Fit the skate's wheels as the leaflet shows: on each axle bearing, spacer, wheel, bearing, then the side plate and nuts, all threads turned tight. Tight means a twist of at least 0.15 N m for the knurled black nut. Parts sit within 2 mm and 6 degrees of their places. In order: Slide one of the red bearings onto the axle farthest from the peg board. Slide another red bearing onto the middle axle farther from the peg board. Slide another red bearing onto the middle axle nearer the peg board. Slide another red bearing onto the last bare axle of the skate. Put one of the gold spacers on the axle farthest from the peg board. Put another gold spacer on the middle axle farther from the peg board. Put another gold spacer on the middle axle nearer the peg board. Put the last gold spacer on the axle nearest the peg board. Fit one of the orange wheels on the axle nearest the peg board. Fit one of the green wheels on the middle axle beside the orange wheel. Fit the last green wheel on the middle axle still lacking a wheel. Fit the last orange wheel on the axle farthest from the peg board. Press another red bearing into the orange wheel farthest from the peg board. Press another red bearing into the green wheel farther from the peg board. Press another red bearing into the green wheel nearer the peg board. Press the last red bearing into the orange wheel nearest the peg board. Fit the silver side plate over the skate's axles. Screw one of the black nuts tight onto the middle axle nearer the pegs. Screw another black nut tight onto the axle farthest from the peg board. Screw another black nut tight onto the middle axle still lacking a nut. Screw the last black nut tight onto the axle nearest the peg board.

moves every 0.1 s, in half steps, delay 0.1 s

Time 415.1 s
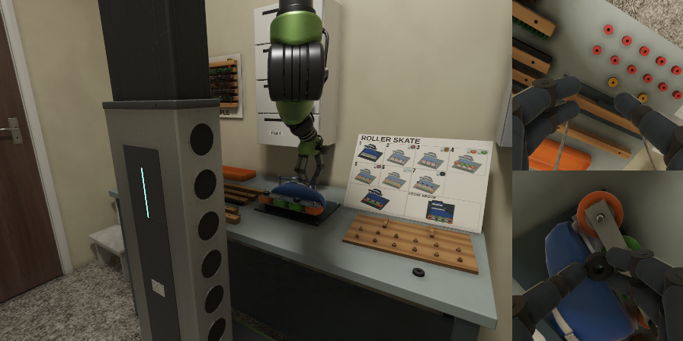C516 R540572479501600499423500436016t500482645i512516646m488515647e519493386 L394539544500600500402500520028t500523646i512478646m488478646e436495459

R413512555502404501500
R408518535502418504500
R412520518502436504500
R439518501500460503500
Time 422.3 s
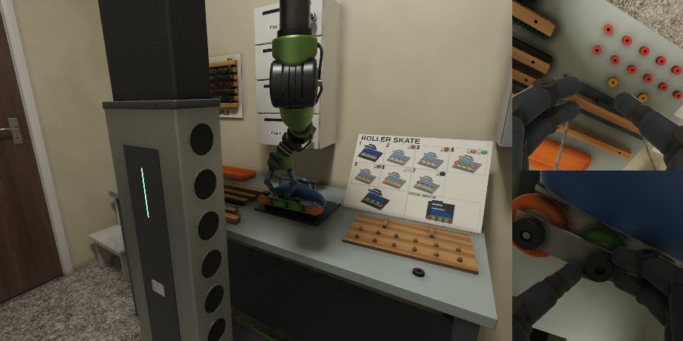C516 R519587487500600501600500505025t500478645i512520646m488520646e520496408 L394539544500600500402500520028t500523646i512478646m488478646e436495459

R500500497498348499500
R500500497498348499500
R501498498498348499500
R503498497498348499500
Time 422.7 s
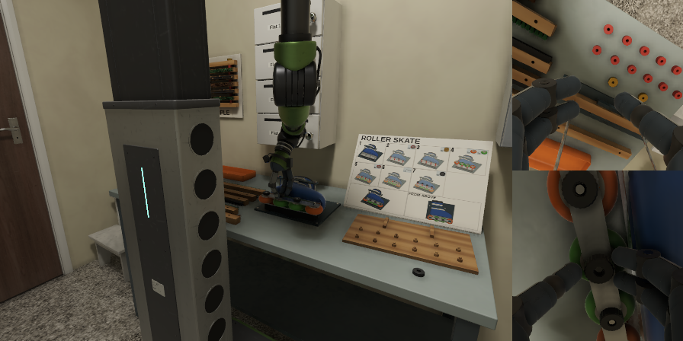C516 R520587487500600501558499581025t500478645i512520646m488520646e522496421 L394539544500600500402500520028t500523646i512478646m488478646e436495459

R501498498498348499500
R500500497498348499500
R500500497498348499500
R500500497500348500500
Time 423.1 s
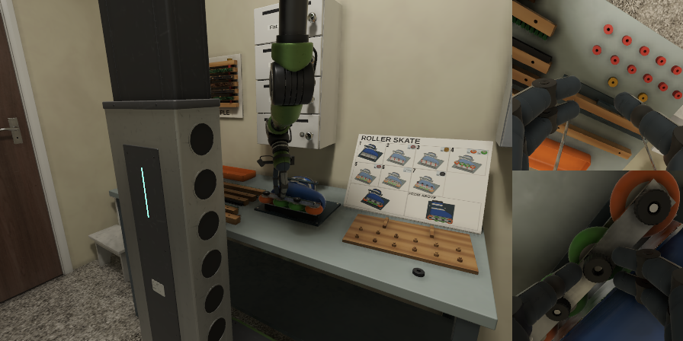C516 R520587487499600500473499596025t500478645i512520646m488520646e521495425 L394539544500600500402500520028t500523646i512478646m488478646e436495459

R501498498500348500500
R501498498500346500500
R501498498501346498500
R500500497501348498500
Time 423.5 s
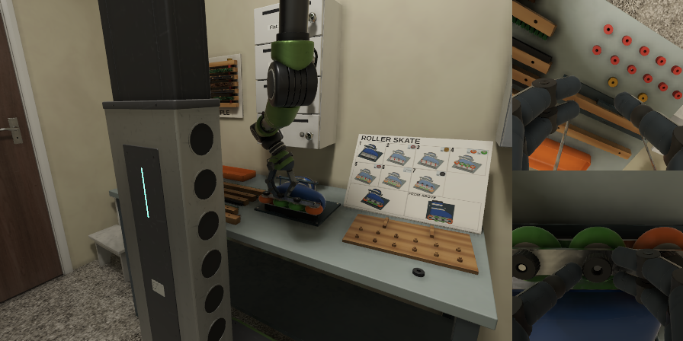C516 R520587487499600500408499539025t500478645i512520646m488520646e520496418 L394539544500600500402500520028t500523646i512478646m488478646e436495459

R500500497503348500500
R500500497503348500500
R500500497502348501500
R500500497503362500500
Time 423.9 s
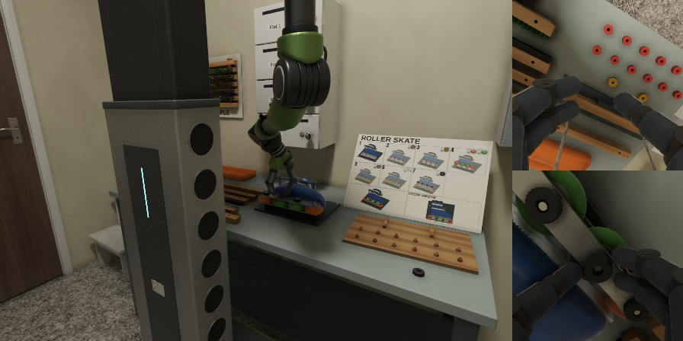C516 R520587487499600499412499452025t500478645i512520646m488520646e523496404 L394539544500600500402500520028t500523646i512478646m488478646e436495459

R498502499503382503500
R498502499503398503500
R500502500503420503500
R503500500503450500500
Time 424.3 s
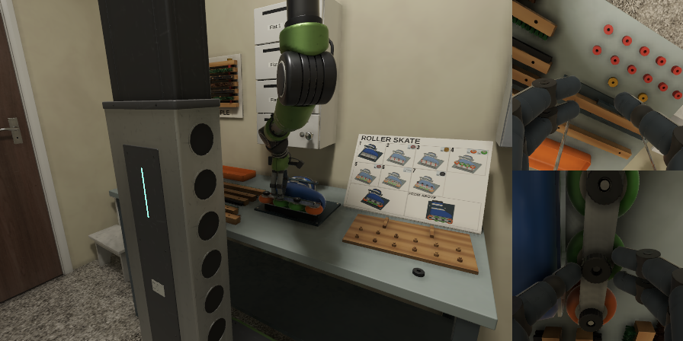C516 R519588487499600498464498407025t500478646i512520646m488520646e524495394 L394539544500600500402500520028t500523646i512478646m488478646e436495459

R502500501
hold
hold
hold
Rt500505500i500496500m500496500
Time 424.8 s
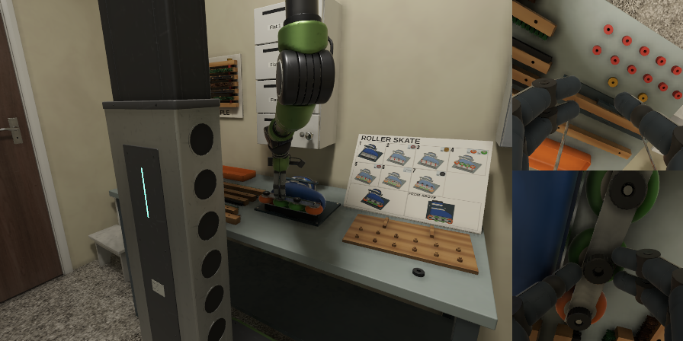C516 R520588487500600500479500402025t500478646i512520646m488520646e523494393 L394539544500600500402500520028t500523646i512478646m488478646e436495459

hold
Rt500505500i500496500m500496500
Rt500501499i500501500m500501500
Rt500505498i500498499m500498499
Rt500508496i500495498m500495498
Rt500511496i500493498m500493498
hold
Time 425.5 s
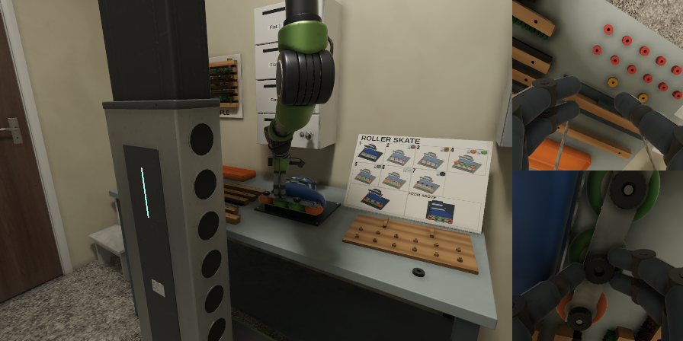C516 R520588487500600500479500402017t500483645i512516646m488516646e523494393 L394539544500600500402500520028t500523646i512478646m488478646e436495459

R500498497500514500500
R501498496500540500500i500494498
R501498496500568500500
R501498496500588500500
R501498496500610500500
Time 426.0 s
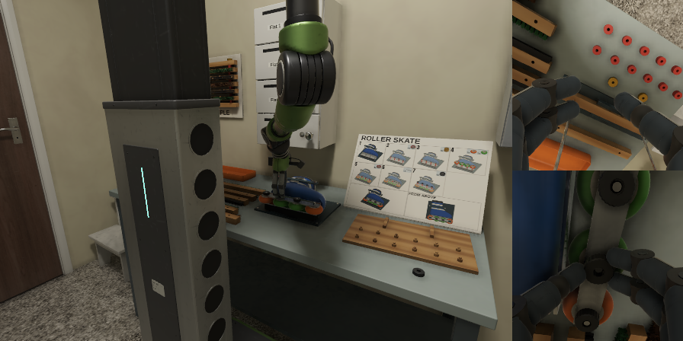C516 R520588487499600499462499408016t500482645i512516646m488515646e523495394 L394539544500600500402500520028t500523646i512478646m488478646e436495459

R501498496500630497500
R500498497500646497500
R500498497500652497500
R500498497498654499500
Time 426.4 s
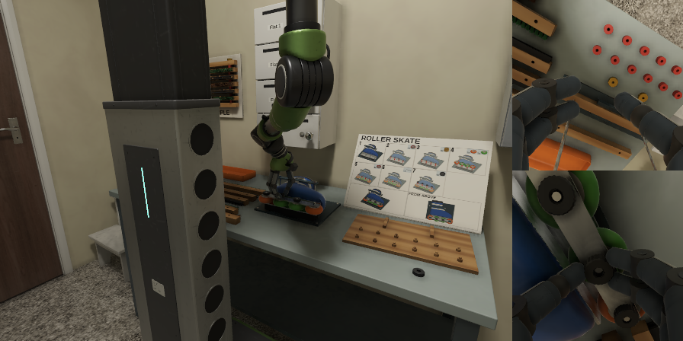C516 R520588487499600500411499454016t500482645i512515646m488515646e523496403 L394539544500600500402500520028t500523646i512478646m488478646e436495459

R498498496498654499500
R498498496496654499500
R498498496496654499500
R498498496497654500500
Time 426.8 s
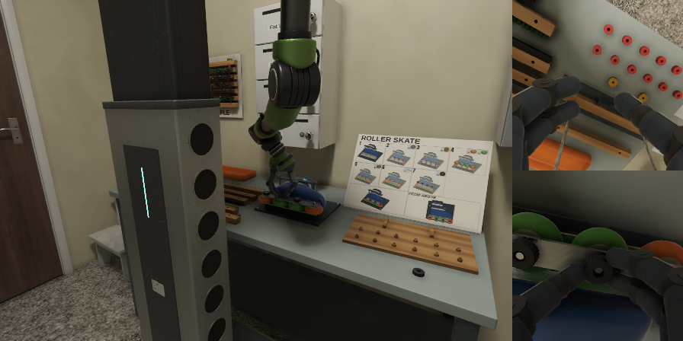C516 R520588487499600501409499541016t500482645i512515646m488515646e520496416 L394539544500600500402500520028t500523646i512478646m488478646e436495459

R497498497497654500500
R497498497497654500500
R497498497497652500500
R498498499499652502500
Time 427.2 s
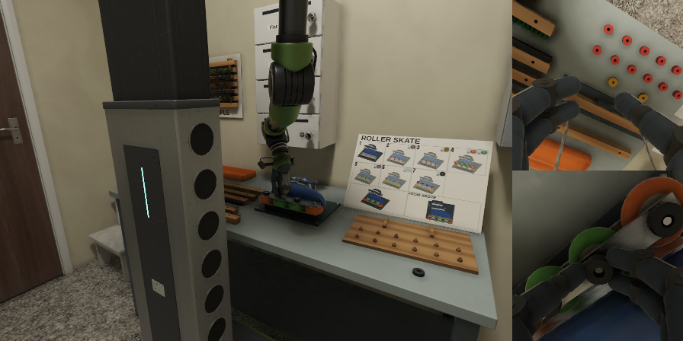C516 R520588487500600501487499599016t500483645i512516646m488516646e521495426 L394539544500600500402500520028t500523646i512478646m488478646e436495459

R498498499499652502500
R497498500499652502500t500506498i500497499m500497499
R497498500499652502500t500507498m500496499
R497498500500652500500
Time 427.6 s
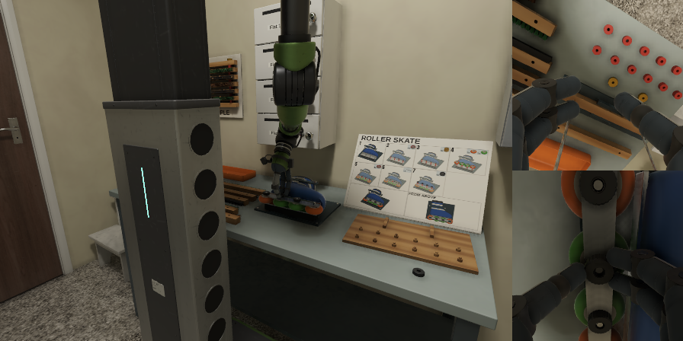C516 R520588487500600500569500572016t500483645i512516646m488516646e522496420 L394539544500600500402500520028t500523646i512478646m488478646e436495459

R500498500500654500500
R500498500500652500500
R500498500500652500500
R500498500500652500500
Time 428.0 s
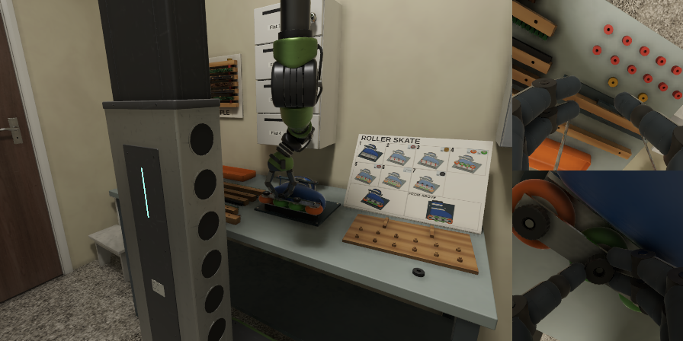C516 R519588487500600499600500502017t500482645i512516646m488516646e521496411 L394539544500600500402500520028t500523646i512478646m488478646e436495459

R501498498503650500500t500507498
R501498498503632500500t500508497i500496499m500495498
R501498498503612500500t500509497i500495499m500494498
R503498497501596498500t500510496i500494498
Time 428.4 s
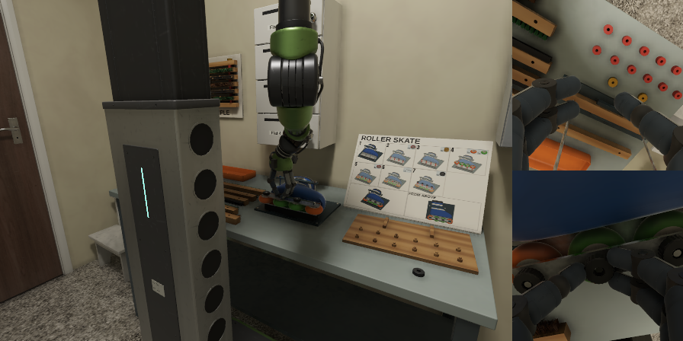C516 R519588487500600499566499425017t500482645i512516646m488516646e519495397 L394539544500600500402500520028t500523646i512478646m488478646e436495459

R501498498501572498500
R500498497501542498500t500511496i500494498m500493498
hold
Ri500493498
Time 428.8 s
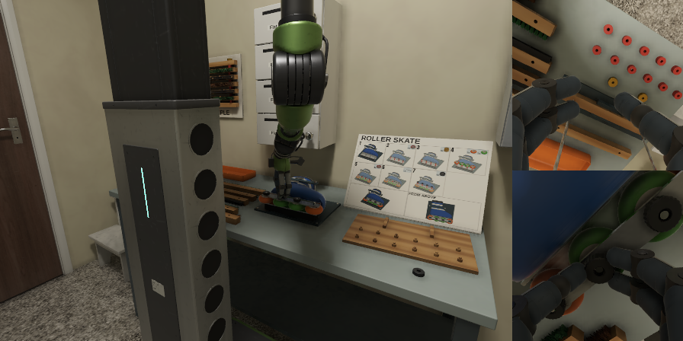C516 R520588487499600500525500403016t500483645i512516646m488516646e520494393 L394539544500600500402500520028t500523646i512478646m488478646e436495459

hold
Rt500510497i500494498
Rt500505499i500497499m500497499
Rt500500499i500501500m500501500
Rt500499500i500502500m500502500
Rt500498500i500503500m500503500
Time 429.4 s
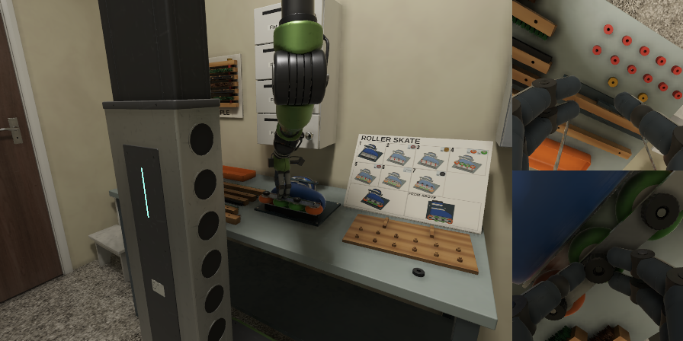C516 R520588487500600500524500403020t500480645i512518646m488517646e520494393 L394539544500600500402500520028t500523646i512478646m488478646e436495459

Rt500498500
Rm500502500
Rt500499499
hold
R501498498500482500500m500501500
R500498497500454500500i500501500
R500496500500428500500t500500501m500501500
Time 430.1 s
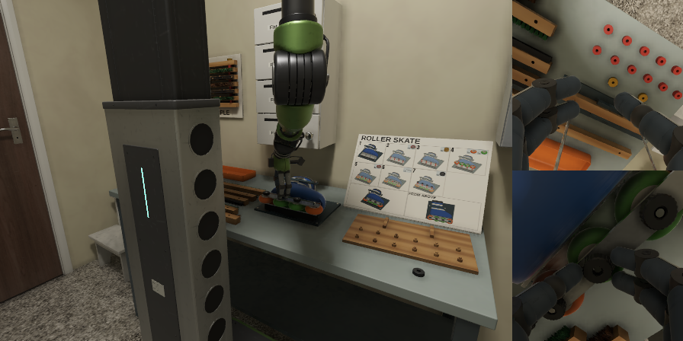C516 R520588487500600499528499404024t500479645i512519646m488519646e520494393 L394539544500600500402500520028t500523646i512478646m488478646e436495459

R499496502502408501500m500501500
R499496502502386501500
R498498499502366501500
R499498502502352501500
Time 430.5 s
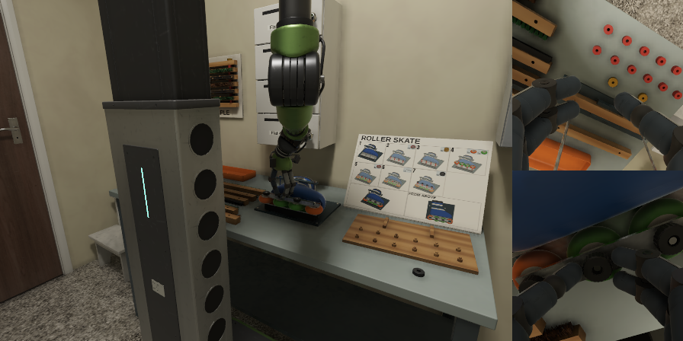C516 R520587487500600499575499434025t500479646i512520646m488520646e519496400 L394539544500600500402500520028t500523646i512478646m488478646e436495459

R500498500500348503500i500501500
R501498498499346502500
R501498498499348502500
R500498497500348500500
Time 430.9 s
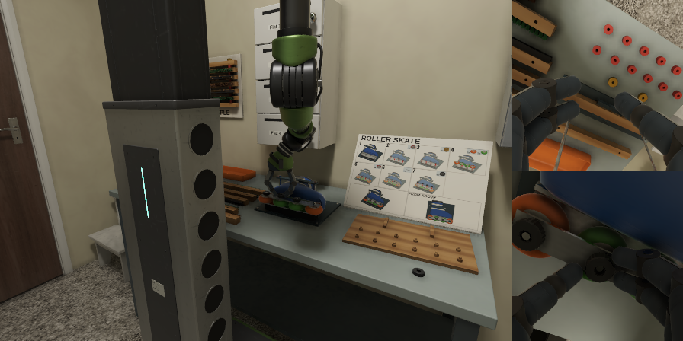C516 R519587487500600501599500516025t500479646i512521646m488520646e521496414 L394539544500600500402500520028t500523646i512478646m488478646e436495459

R500498497500348500500
R501498496498346499500
R500498497498346499500
R501498498498348499500
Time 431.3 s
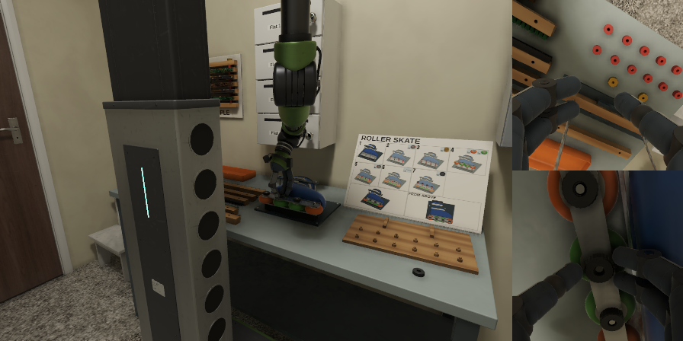C516 R520587487499600501558500581025t500479646i512521646m488520646e522496422 L394539544500600500402500520028t500523646i512478646m488478646e436495459

R501498498500348500500t500499500
R500500497500348500500
R500500497500348500500
R500500497501348498500
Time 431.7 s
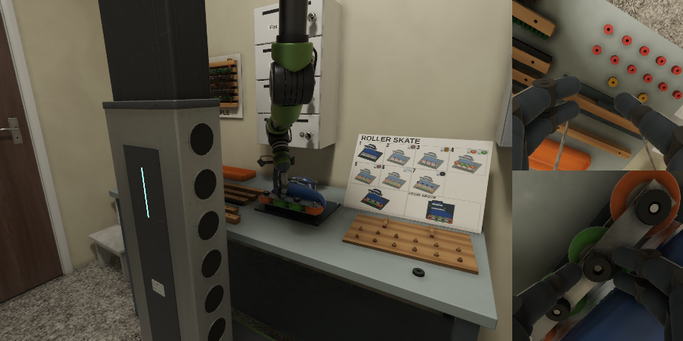C516 R520587487499600501473499596025t500478646i512521646m488520646e520496425 L394539544500600500402500520028t500523646i512478646m488478646e436495459

R503498497501348498500
R501498498501348498500
R501498498501348498500
R500500497501348498500
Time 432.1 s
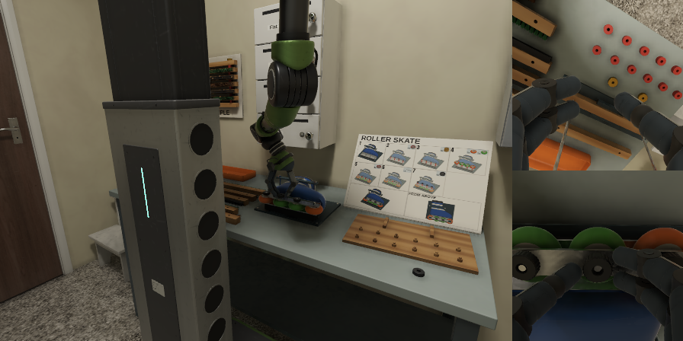C516 R520587487499600500404499528026t500478646i512521646m488520646e521496413 L394539544500600500402500520028t500523646i512478646m488478646e436495459

R500500497501348498500
R500500497503348500500
R500498497502354501500
R501500498502372501500
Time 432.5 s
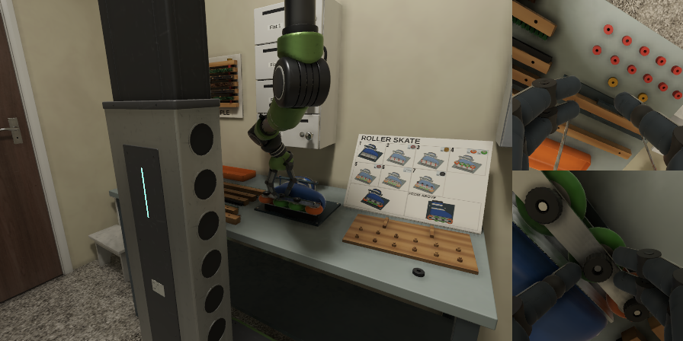C516 R520587487499600499418499443026t500478646i512521646m488520646e524496399 L394539544500600500402500520028t500523646i512478646m488478646e436495459

R498502499503392503500
R500504500504408501500
R500502500504434501500
hold
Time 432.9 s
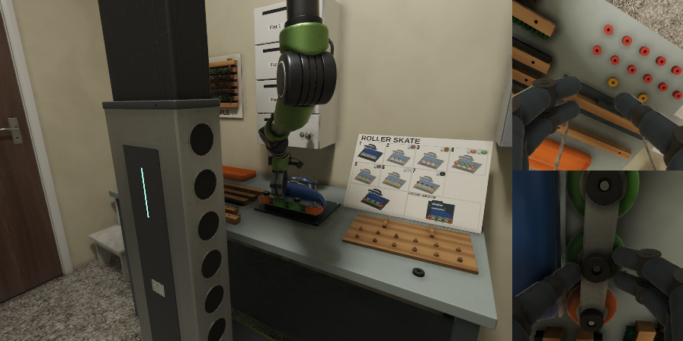C516 R520588487499600499463498407026t500478646i512521646m488520646e523495394 L394539544500600500402500520028t500523646i512478646m488478646e436495459

hold
R501500498500496500500
hold
R500500497500500500500
